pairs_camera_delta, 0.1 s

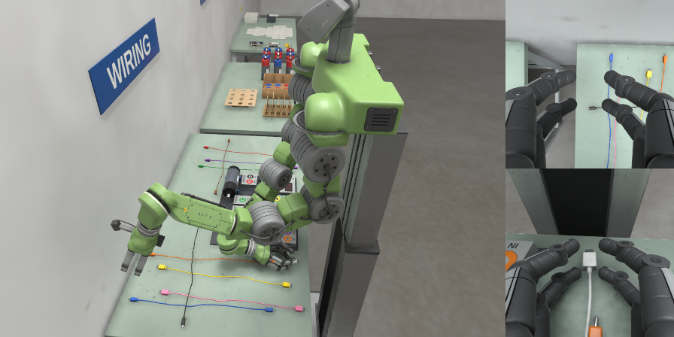R 143 349 1382, 93 30 23, 1 59 -81, 20, tips 18 -18 146, 18 18 147, -18 17 146, -18 -18 147. L -330 262 999, -41 72 56, 8 -59 81, 29, tips 18 23 147, 18 -23 147, -18 -23 147, -18 23 147. Base. Camera 1925, 0 -81 -59

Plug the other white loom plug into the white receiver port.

R: position x=+0 y=+0 z=+1 rotation rx=+0.0 ry=-0.1 rz=+0.1 grip=-6 thumb thumb_x=+0 thumb_y=+3 thumb_z=+0 index index_x=+0 index_y=-4 index_z=+0 middle middle_x=+0 middle_y=-4 middle_z=+0 ring ring_x=+0 ring_y=+4 ring_z=+0 | L: position x=-1 y=+0 z=+0 thumb thumb_x=+0 thumb_y=+0 thumb_z=+0 index index_x=+0 index_y=+0 index_z=+0 middle middle_x=+0 middle_y=+0 middle_z=+0 ring ring_x=+0 ring_y=+0 ring_z=+0 | base forward=+0 left=+0 turn_left=+0.0
